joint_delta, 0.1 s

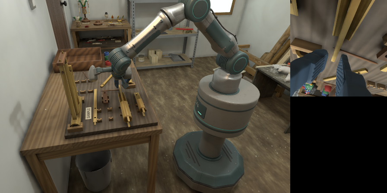R joints -11 41 85 -39 65 118, 654 -19 833, 4 -57 -82, 100 7 0, 20. Torso joints 21. Base. Camera 669 871 1356, -15 -81 -56, -99 17 2

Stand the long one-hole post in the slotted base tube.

R497506510499483514500 B500500500
